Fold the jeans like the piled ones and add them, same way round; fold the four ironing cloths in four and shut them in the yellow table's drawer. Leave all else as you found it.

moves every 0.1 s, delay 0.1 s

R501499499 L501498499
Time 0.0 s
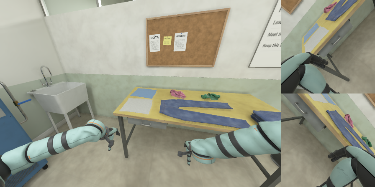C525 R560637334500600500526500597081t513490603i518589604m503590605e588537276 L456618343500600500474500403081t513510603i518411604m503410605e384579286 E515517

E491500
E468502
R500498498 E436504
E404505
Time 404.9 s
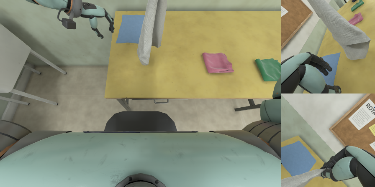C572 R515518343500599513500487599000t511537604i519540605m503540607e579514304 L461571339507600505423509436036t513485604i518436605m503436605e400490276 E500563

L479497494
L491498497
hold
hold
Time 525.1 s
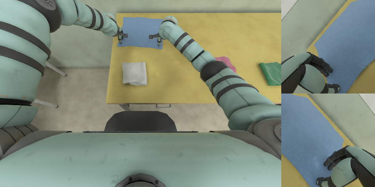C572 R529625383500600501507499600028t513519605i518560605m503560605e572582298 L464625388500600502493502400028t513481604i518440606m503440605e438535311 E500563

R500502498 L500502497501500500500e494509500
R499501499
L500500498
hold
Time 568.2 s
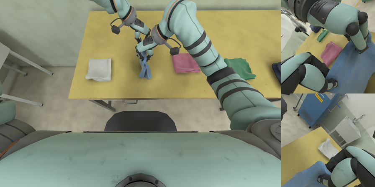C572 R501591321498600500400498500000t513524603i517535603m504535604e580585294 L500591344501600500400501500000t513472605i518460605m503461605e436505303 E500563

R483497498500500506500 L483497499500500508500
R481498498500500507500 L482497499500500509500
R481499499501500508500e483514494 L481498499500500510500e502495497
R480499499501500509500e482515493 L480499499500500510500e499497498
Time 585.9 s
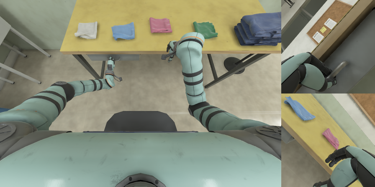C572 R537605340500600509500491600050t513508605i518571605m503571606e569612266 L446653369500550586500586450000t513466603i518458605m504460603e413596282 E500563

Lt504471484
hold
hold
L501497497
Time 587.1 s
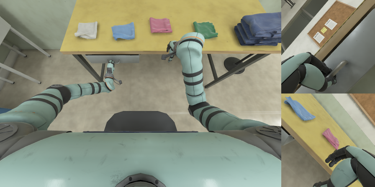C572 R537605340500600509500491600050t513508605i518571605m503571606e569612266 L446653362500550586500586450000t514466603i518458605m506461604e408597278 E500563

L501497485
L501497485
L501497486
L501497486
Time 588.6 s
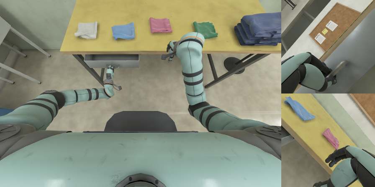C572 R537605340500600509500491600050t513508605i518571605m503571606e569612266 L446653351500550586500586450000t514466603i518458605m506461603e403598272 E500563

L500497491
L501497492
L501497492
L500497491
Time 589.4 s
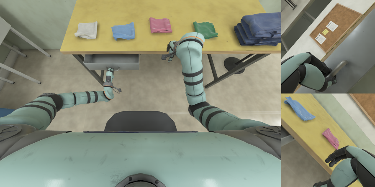C572 R537605340500600509500491600050t513508605i518571605m503571606e569612266 L446653346500550586500586450000t514466603i518458605m506461603e401599269 E500563

L500497492
L501497492
L501497491
L500497491
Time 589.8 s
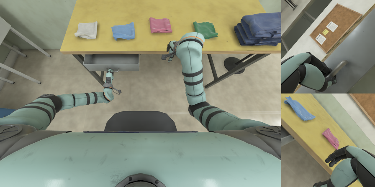C572 R537605340500600509500491600050t513508605i518571605m503571606e569612266 L446653344500550586500586450000t514466603i518458605m506461603e400599268 E500563

L500497492
L501497492
L500497492
L500497492
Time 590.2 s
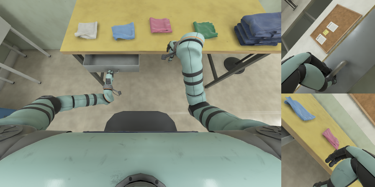C572 R537605340500600509500491600050t513508605i518571605m503571606e569612266 L446653341500550586500586450000t514466603i518458605m506461603e399599266 E500563

L500497492
L500497492
L500497492
L500497492
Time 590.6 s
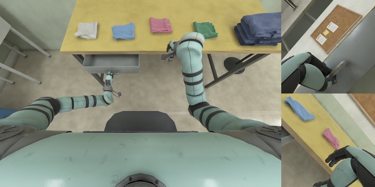C572 R537605340500600509500491600050t513508605i518571605m503571606e569612266 L446653339500550586500586450000t514466603i518458605m506461603e398600265 E500563

L500497491
L500497491
L500497492
L500497492
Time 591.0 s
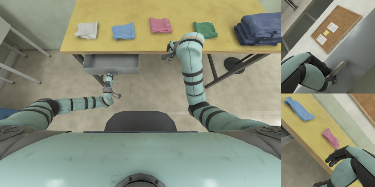C572 R537605340500600509500491600050t513508605i518571605m503571606e569612266 L446653336500550586500586450000t514466603i518458605m506461603e397600263 E500563

L500497492
L500497492
L500497492
L500497492
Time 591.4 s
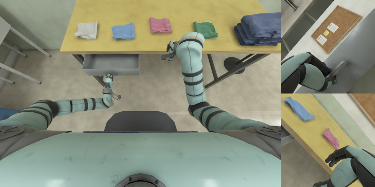C572 R537605340500600509500491600050t513508605i518571605m503571606e569612266 L446653334500550586500586450000t514466603i518458605m506461603e397600262 E500563

L500497492
L500497492
L500497492
L500497491
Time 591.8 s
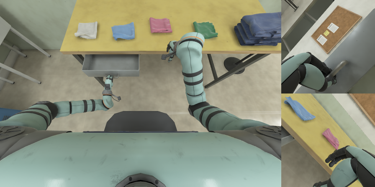C572 R537605340500600509500491600050t513508605i518571605m503571606e569612266 L446653331500550586500586450000t514466603i518458605m506461603e396600260 E500563

L500497491
L500497492
L500497492
L500497492
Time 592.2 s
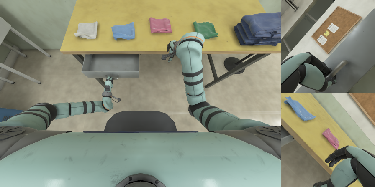C572 R537605340500600509500491600050t513508605i518571605m503571606e569612266 L446653329500550586500586450000t514466603i518458605m506461603e395601259 E500563

L500497492
L500497492
L500497492
L500497492
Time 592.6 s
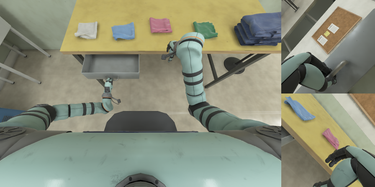C572 R537605340500600509500491600050t513508605i518571605m503571606e569612266 L446653326500550586500586450000t514466603i518458605m506461603e395601257 E500563

L500497491
L500497491
L500497492
L500497492
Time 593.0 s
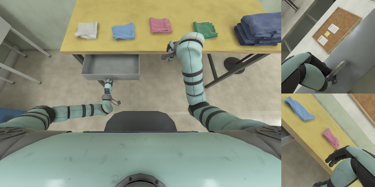C572 R537605340500600509500491600050t513508605i518571605m503571606e569612266 L446653324500550586500586450000t514466603i518458605m506461603e394601256 E500563

L500497492
L500497492
L500497492
L500497492
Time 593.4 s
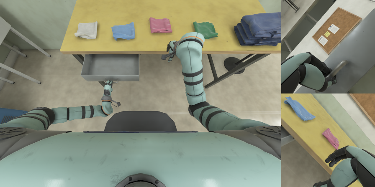C572 R537605340500600509500491600050t513508605i518571605m503571606e569612266 L446653321500550586500586450000t514466603i518458605m506461603e394601254 E500563

L500497491
L500497491
L500497492
L500497492
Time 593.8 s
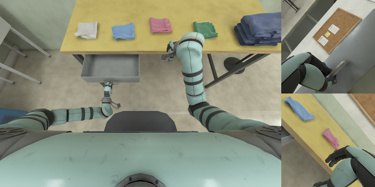C572 R537605340500600509500491600050t513508605i518571605m503571606e569612266 L446653319500550586500586450000t514466603i518458605m506461603e393602253 E500563

L500497492
L500497492
L500497492
L500497491
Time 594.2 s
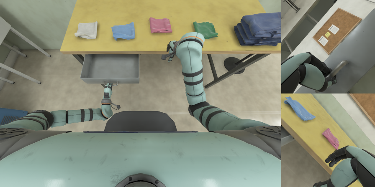C572 R537605340500600509500491600050t513508605i518571605m503571606e569612267 L446653316500550586500586450000t514466603i518458605m506461603e393602251 E500563

L500497491
L500497492
L500497492
L500497492
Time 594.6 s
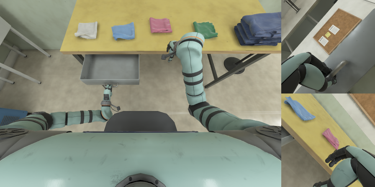C572 R537605340500600509500491600050t513508605i518571605m503571606e569612267 L446653314500550586500586450000t514466603i518458605m506461603e392602249 E500563

L500497492
L500497492
L500497491
L500497491
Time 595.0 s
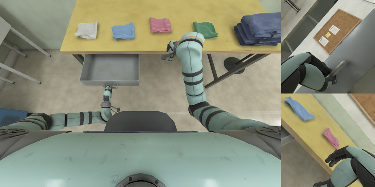C572 R537605340500600509500491600050t513508605i518571605m503571606e569612267 L446653311500550586500586450000t514466603i518458605m506461603e392602248 E500563

L500497492
L500497492
L500497492
L500497492
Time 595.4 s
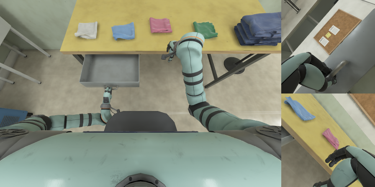C572 R537605340500600509500491600050t513508605i518571605m503571606e569612267 L446653309500550586500586450000t514466603i518458605m506461603e392602246 E500563

L500497491
L500497491
L500497492
L500497492
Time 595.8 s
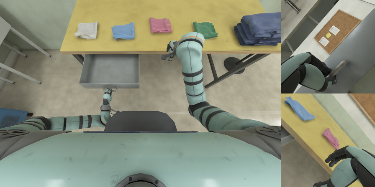C572 R537605340500600509500491600050t513508605i518571605m503571606e569612267 L446653306500550586500586450000t514466603i518458605m506461603e391602245 E500563

L500497492
L500497494
hold
hold
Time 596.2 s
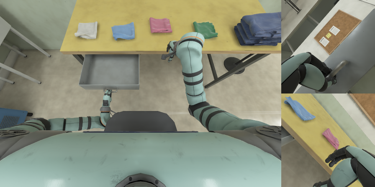C572 R537605340500600509500491600050t513508605i518571605m503571606e569612267 L446653304500550586500586450000t514466603i518458605m506461603e391603243 E500563

hold
B499500500
B497500500
B494500500
B491500500
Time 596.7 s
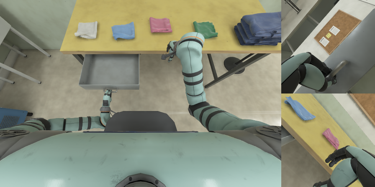C572 R537605340500600509500491600050t513508605i518571605m503571606e569612266 L446653304500550586500586450000t514466603i518458605m506461603e391602243 E500563

B489500500
B488500500
B487500500
B486500500
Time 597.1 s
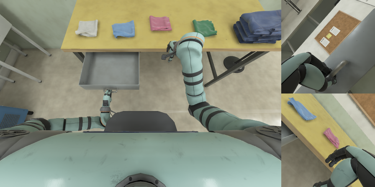C572 R537605340500600509500491600050t513508605i518571605m503571606e569612267 L446653304500550586500586450000t514466603i518458605m506461603e391603244 E500563

B485500500
B486500500
B486500500
L501498496 B504500500
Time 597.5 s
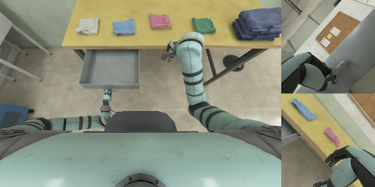C572 R537605340500600509500491600050t513508605i518571605m503571606e569612267 L446653305500550587500587450000t514465603i518456606m506460604e391603244 E500563

hold
L501498495
Lt503471483m499507496
hold
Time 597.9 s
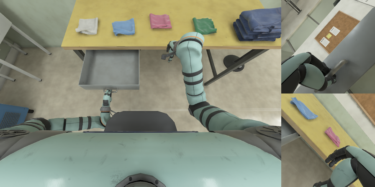C572 R537606339500600508500492600050t513508605i518571605m503571606e569612265 L446653304500551586500586449000t514464603i518458605m505463603e391602242 E500563

hold
L500497497t503472483
Lt503473483i497522487
Li497522488
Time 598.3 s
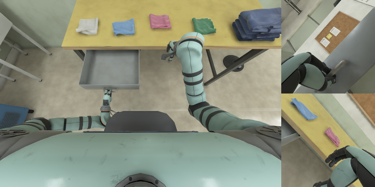C572 R537605340500600509500491600050t513508605i518571605m503571606e569612266 L446653305500550586500586450000t514464603i518458605m503464603e391603244 E500563

hold
L500498499t503474483i498521488
hold
hold
L500498498t503475484i498520488
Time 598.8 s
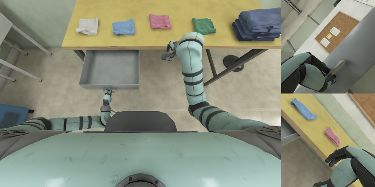C572 R537605340500600509500491600050t513508605i518571605m503571606e569612267 L446653305500550587500587450000t513464602i517459605m503464602e391603244 E500563

Li499519489
L500498499t503476484
hold
Lt503478485i499518490
hold
Lt501486490i500511494m501503498
Lt499499497i502499501m500501500
Lt498506498i502494502m500499500
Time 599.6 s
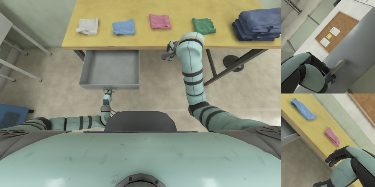C572 R537605340500600509500491600050t513508605i518571605m503571606e569612267 L446654306500550587500587450000t513464600i516459604m503465602e392603244 E500563

Lt498506498i504493502m500498500
Lt498506499m499497500
Lt498505500m499497500
Lt499508502i500493500m499491501
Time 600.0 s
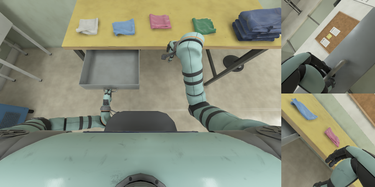C572 R537605340500600509500491600050t513508605i518571605m503571606e569612267 L446653306500550587500587450000t512470598i518453606m503463602e392603244 E500563

Lt500513504i500488500m498478503
Lt501512504i500487500m500479502
Lm500485502
Lt501503502i500496499m502494500
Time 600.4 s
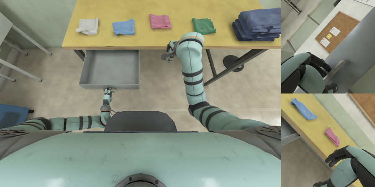C572 R537605340500600509500491600050t513508605i518571605m503571606e569612267 L446653306500550587500587450025t511481602i518442606m501445604e391603244 E500563

Lt501500501
Lt500499501m501499500
hold
Lt500499501
Li500501500
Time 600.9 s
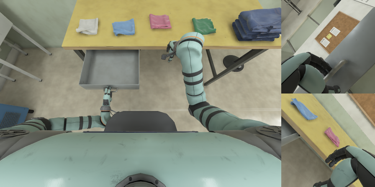C572 R537605340500600509500491600050t513508605i518571605m503571606e569612267 L446653306500550587500587450032t512484604i518438605m503439605e391603244 E500563

Lt501498501
hold
L500498498497500500500
L500497497494500500500
L500497498493499500500
L500498498492499500500
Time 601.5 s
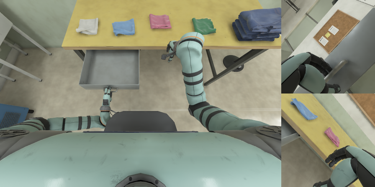C572 R537605340500600509500491600050t513508605i518571605m503571606e569612267 L446653305500554584500584446030t513482605i518439605m503439605e390602244 E500563

L501498498492500500500
L501497498492500500500
L500496498491500500500
L500495498491501500500
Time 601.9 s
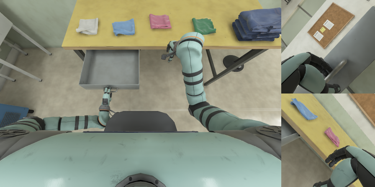C572 R537605340500600509500491600050t513508605i518571605m503571606e569612267 L446653304500564577501577436030t513482605i518439605m503439605e387599245 E500563

L501494497491501500500
L501491495491500500500
L500483490494500500500e491489501
L500476487496500500500e489487499
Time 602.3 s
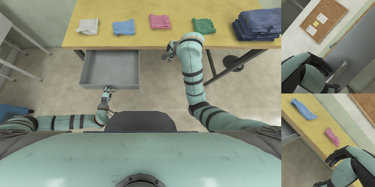C572 R537605340500600509500491600050t513508605i518571605m503571606e569612267 L446651303500575566500566425030t513482605i518439605m503439605e384595246 E500563

L500475493493500500500e489486501
L500476500491500501500e490485506
R500499500 L501477505490500500500e491484510
R499499503 L501476510489500500500e492483512
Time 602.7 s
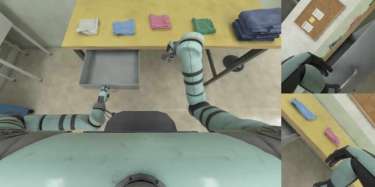C572 R537605340500600509500491600050t513508605i518571605m503571606e569612267 L446641300500581558500558419030t513482605i518439605m503439605e378588247 E500563

R495501508 L500475518489500500500e494482517
R492502513501500500500 L500475524490500500500e496481522
R491503515 L501477529491500500500e498481525
R492503514502499501500 L501478531492500500500e501480526
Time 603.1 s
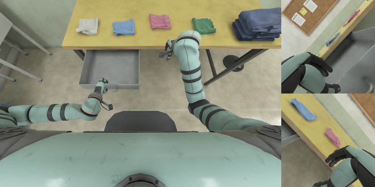C572 R535606344501600509500491600050t513508605i518571605m503571606e568611270 L446631307500590543500543410030t513482605i518439605m503439605e375580254 E500563

R493502512 L502479531492500500500
R494501510 L503479531492500500500
R494500509501500500500 L504481531493500500500
R494501509502500500500 L505482531494500500500
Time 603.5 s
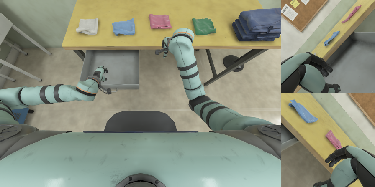C572 R531608350500599511499489599050t513508605i518571605m503571606e569608273 L447623320500595532500532405030t513482605i518439605m503439605e376572265 E500563

R495501508 L507483530494500500500e510486525
R496500507 L508485529494500500500e511487525
R497500507 L508486529495500500500e512491522
R497500506501500500500 L508487528496500500500e513493520
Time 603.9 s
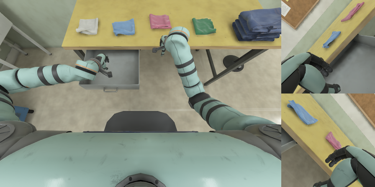C572 R529609354500599512500488599050t513508605i518571605m503571606e568607275 L449616334500598522500522402030t513482605i518439605m503439605e380566275 E500563

R497500504 L509489527497500500500
R497500503 L509490526498500500500
R498500503501500501500 L509491524498500500500
R499499502 L509493522498500500500
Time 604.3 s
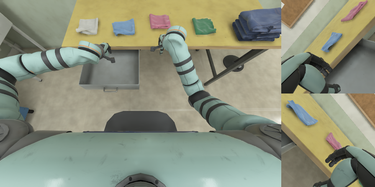C572 R527610356500599513500487599050t513508605i518571605m503571606e567606277 L453612347500599517500517401030t513482605i518439605m503439605e385563284 E500563

R499499502 L508494521
L507495518500500500500
L504496510
hold
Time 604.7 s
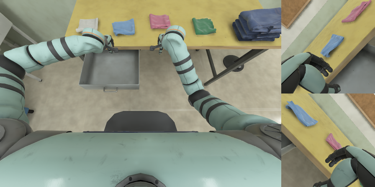C572 R526610358499599513500487599050t513508605i518571605m503571606e567606277 L456610356500599514500514401030t513482605i518439605m503439605e391563289 E500563

L501498499500500500500
hold
hold
B500501500
